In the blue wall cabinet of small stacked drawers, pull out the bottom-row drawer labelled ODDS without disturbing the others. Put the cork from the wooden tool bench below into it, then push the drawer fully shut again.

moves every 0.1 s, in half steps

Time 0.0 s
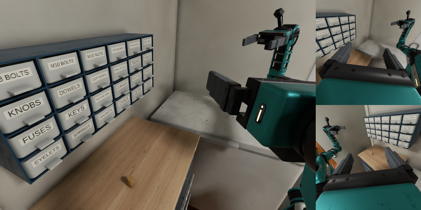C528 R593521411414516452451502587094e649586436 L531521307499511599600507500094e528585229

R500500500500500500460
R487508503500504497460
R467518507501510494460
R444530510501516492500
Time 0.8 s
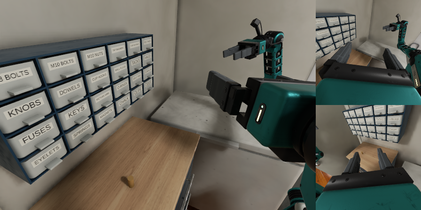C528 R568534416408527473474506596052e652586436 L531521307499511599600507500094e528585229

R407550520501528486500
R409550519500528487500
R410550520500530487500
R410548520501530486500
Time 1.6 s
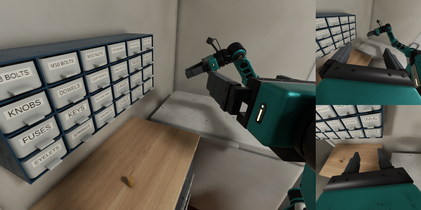C528 R528557425413548513518505598052e628581436 L531521307499511599600507500094e528585229

R412548519500528487500
R413548518500528487500
R415548516503526487500
R431540514502522490500
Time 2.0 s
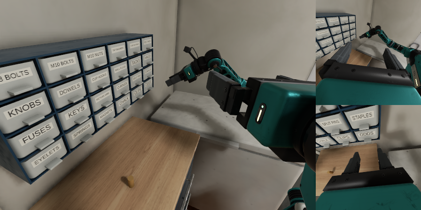C528 R511566428421555528535502594052e610581430 L531521307499511599600507500094e528585229

R451526510502516493500
R471514506500510497500
hold
hold
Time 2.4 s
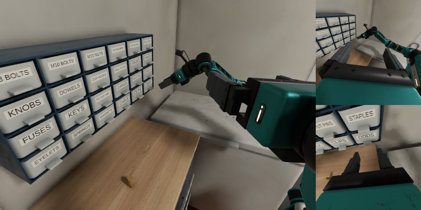C528 R504570429426557535542500591052e603581427 L531521307499511599600507500094e528585229

hold
R498502501
R487512506
R473524512
R464534517499500498500
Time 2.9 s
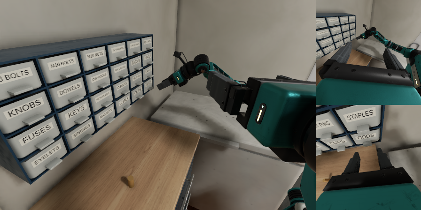C528 R502572430425557535542500591052e602581426 L532521307499511599600507500094e528585229

R457538517
R459530516
R466520515
R473512515
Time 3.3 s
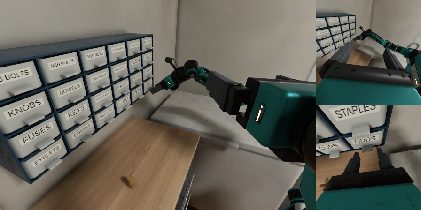C528 R493579435426558534542500591052e598582423 L531521307499511599600507500094e528585229

R478508511
R487504506
hold
hold
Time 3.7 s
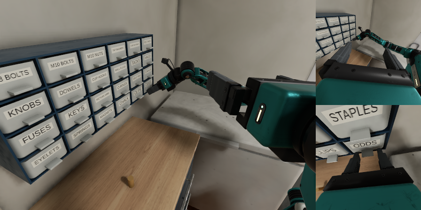C528 R489581436426558534542500591052e596582421 L531521307499511599600507500094e528585229

R500500500500500500460
R500500500502500499460
R500500500500500500460
R500500500500500500460
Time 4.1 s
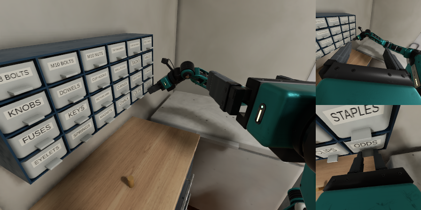C528 R489581436426558534542500591032e596582421 L531521307499511599600507500094e528585229

hold
R501500502
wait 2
R520500493
R541500484
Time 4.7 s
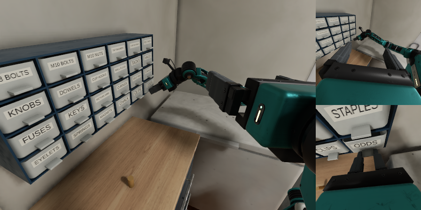C528 R492581434426558534542500591032e597582422 L531521307499511599600507500094e528585229

R556500477
R564500473
R565500472
R564500473
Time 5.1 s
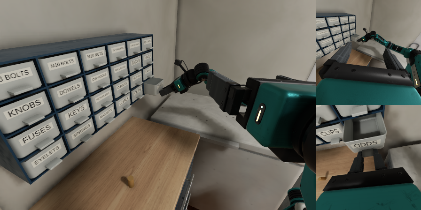C528 R506581428426558534542500591032e606586427 L531521307499511599600507500094e528585229

R553500476
R541500484
R524500491
hold
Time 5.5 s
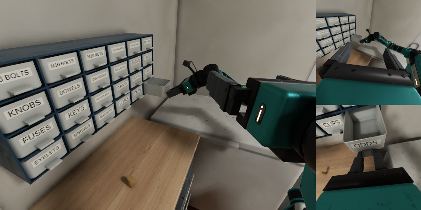C528 R513581425426558534542500591032e612587429 L531521307499511599600507500094e528585229

hold
hold
R501500502500500500521
hold
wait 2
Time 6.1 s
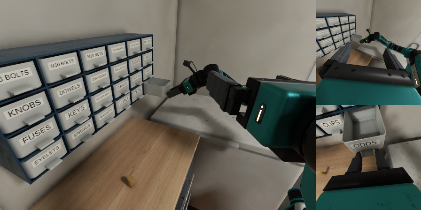C528 R513581425426558535542500591045e612587429 L531521307499511599600507500094e528585229

hold
hold
R508504491e504510499
R525512477500498500500e514516501
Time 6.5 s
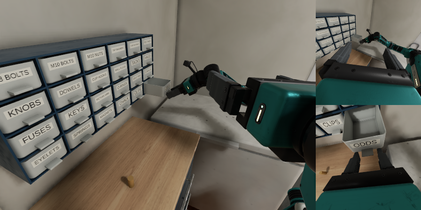C528 R514581424426558534542500591053e612588429 L531521307499511599600507500094e528585229

R521522454500494500500
R498534429500488500500
R473544411500484497500
R460544406500482497500
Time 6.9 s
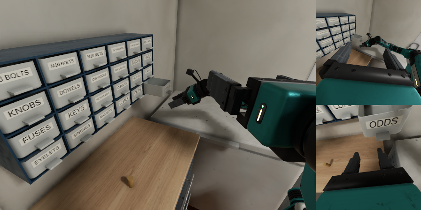C528 R514588410424558528535500594053e611593427 L531521307499511599600507500094e528585229

R457544405499480498500
R456542407499480498500
R455542405500480497500
R455542405502480499500
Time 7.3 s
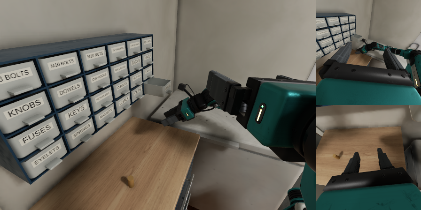C528 R504597389421560517520499598053e601597418 L531521307499511599600507500094e528585229

R457542405500480500500
R459542407499480498500
R457542408499480498500
R456542407499480498500
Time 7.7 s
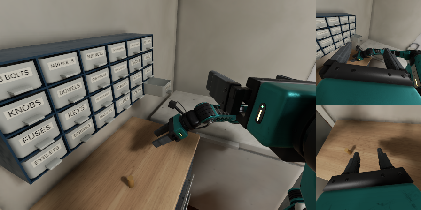C528 R495606371421560506507499600053e592601408 L531521307499511599600507500094e528585229

R459542407499480498500
R460540408500482500500
R466534422500484500500
R474526444499488498500
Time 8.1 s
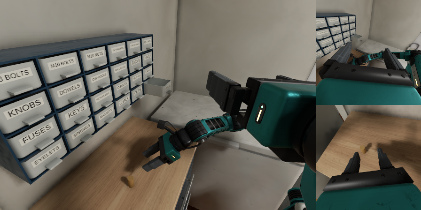C528 R485616349421561494491499600053e584603396 L531521307499511599600507500094e528585229

R484514469499492498500
R494506487
hold
hold
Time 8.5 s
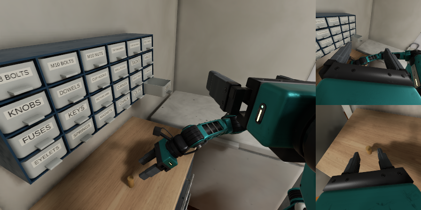C528 R483618344422562491488500599053e583602393 L531521307499511599600507500094e528585229

hold
R489510499
R475522498
R463532497
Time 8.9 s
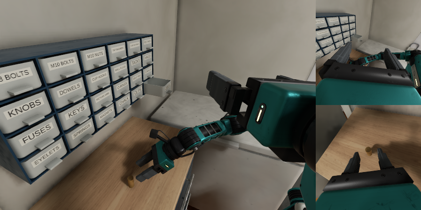C528 R480621344422562491488500599053e582602391 L531521307499511599600507500094e528585229

R459536495500502503500
R465534495
R473530496500500500500
R477524498
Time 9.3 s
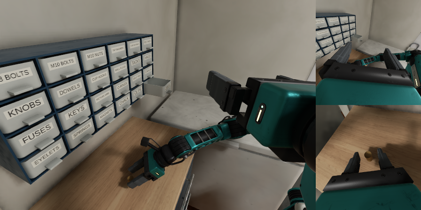C528 R472628343422561491489500599053e579602385 L531521307499511599600507500094e528585229

R482520497
R490512498
hold
hold
R500500500500500500460
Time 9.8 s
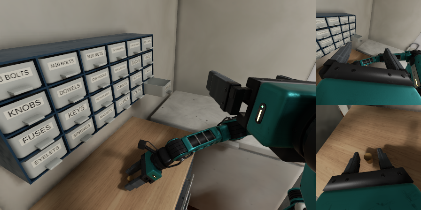C528 R470630343421561491489500599053e578602382 L531521307499511599600507500094e528585229

R500500500500500500460
R500498500500500500460
R500498500500500500460
R500500500500500500466
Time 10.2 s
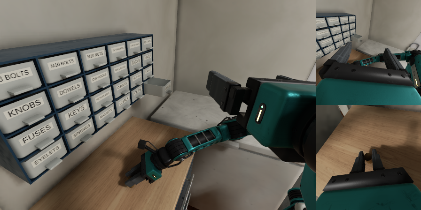C528 R470630343421561491489500599022e578602382 L531521307499511599600507500094e528585229

hold
hold
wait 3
R507478505
R512454511497502500500
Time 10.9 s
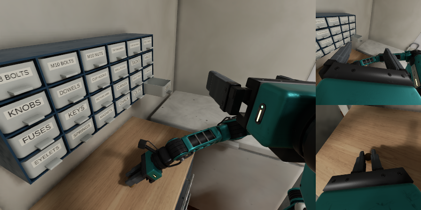C528 R471629343422561491489500599021e578602383 L531521307499511599600507500094e528585229

R520434530493504501500
R528426547490506501500
R533420556489506499500
R533416558487506497500
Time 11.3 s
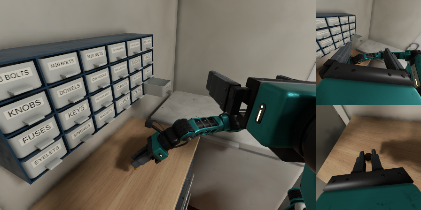C528 R477613352421560490492506600021e581599394 L531521307499511599600507500094e528585229

R533416561489508499500
R533418564489508499500
R531418565489508499500
R531420565492510499500
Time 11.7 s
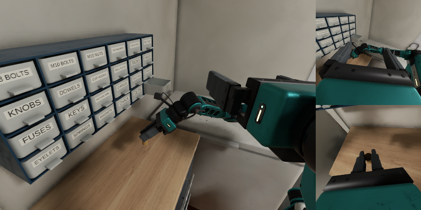C528 R483597364421560489497514599021e585594405 L531521307499511599600507500094e528585229

R532422567492510499500
R531422568492510499500
R529424572493512498500
R529426575496512498500
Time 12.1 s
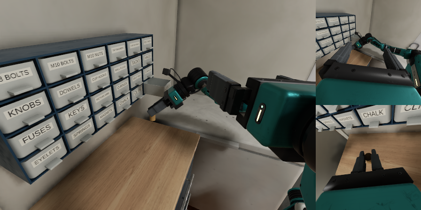C528 R491577381420560492507521598021e589586413 L531521307499511599600507500094e528585229

R528428578497512500500
R528432581499514498500
R524438585500516497500
R520442590505518496500
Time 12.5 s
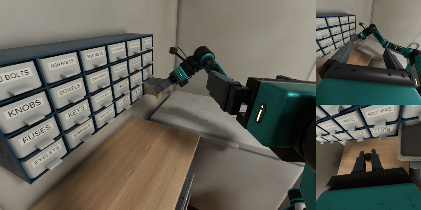C528 R497564396421561499515522596021e592577419 L531521307499511599600507500094e528585229

R519450598510520497500
R515462602515522496500
R508480600519524495500
R500494591522524495500
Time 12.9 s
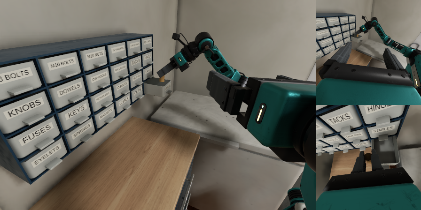C528 R500554421425563519533511594021e595569422 L532521307499511599600507500094e528585229

R495504566520518496500
R496506542516512497500
R498506520
hold
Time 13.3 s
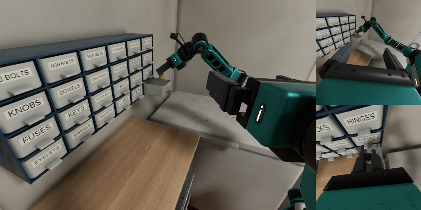C528 R500555431429562533542500591021e596567423 L531521307499511599600507500094e528585229

hold
R500500500
R498502501
R494514502
R488530505
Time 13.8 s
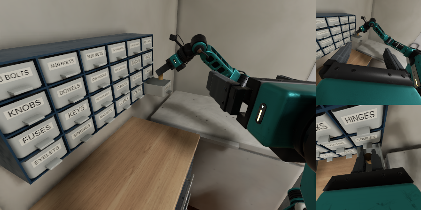C528 R499557432429562533542500591021e596568423 L532521307499511599600507500094e528585229

R482544507
R481552508
R482550507
R487544506
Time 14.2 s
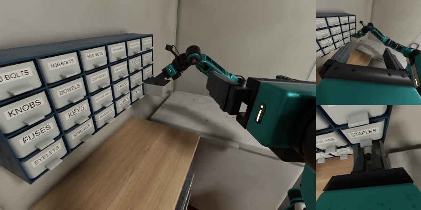C528 R495568433429562533542500591021e596573423 L531521307499511599600507500094e528585229

R493536504
R496528501
R498516501
R498508501502500499518
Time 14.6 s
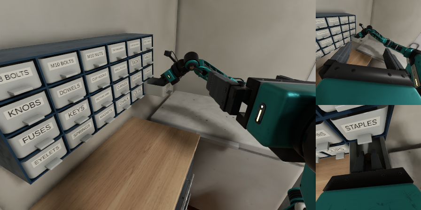C528 R494573434428562533542500591021e596576423 L531521307499511599600507500094e528585229

hold
R500502500500500500500
hold
hold
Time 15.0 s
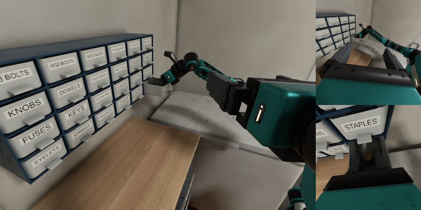C528 R494573434429562533542500591039e597576423 L531521307499511599600507500094e528585229

hold
R500498500
hold
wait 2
R510480494
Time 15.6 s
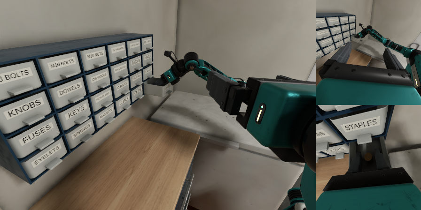C528 R494573434429562533542500591039e596576423 L531521307499511599600507500094e528585229

R525458487
R547442479501500502500
R565442469
R581468463501500504500
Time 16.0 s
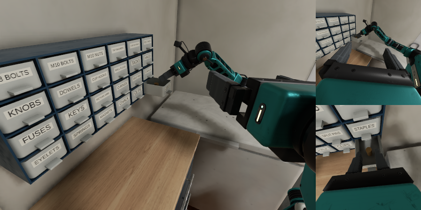C528 R506561428428560534542500591039e600573426 L531521307499511599600507500094e528585229

R585500461502500506500
R564542470501500504500e552544522
R534570485e540552511
R500564500500500500500e520536502
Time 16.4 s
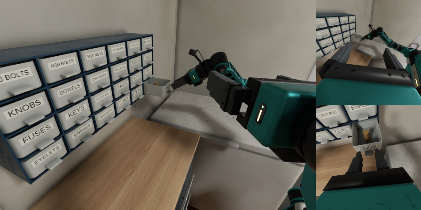C528 R517570423426557535542500591039e611581431 L532521307499511599600507500094e528585229

R475538510
R463518515
R460508518
R451500523
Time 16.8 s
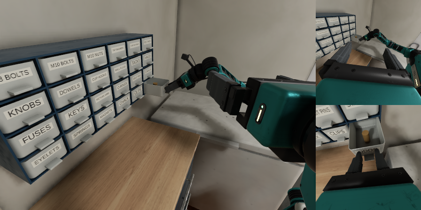C528 R510574426426557535542500591038e609583429 L531521307499511599600507500094e528585229

R442500527
R436500530
R436500530
R444498526
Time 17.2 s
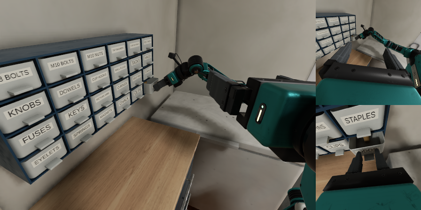C528 R495574433426558535542500591038e600580424 L531521307499511599600507500094e528585229

R453498521
R463500515
R473500512
R485500507
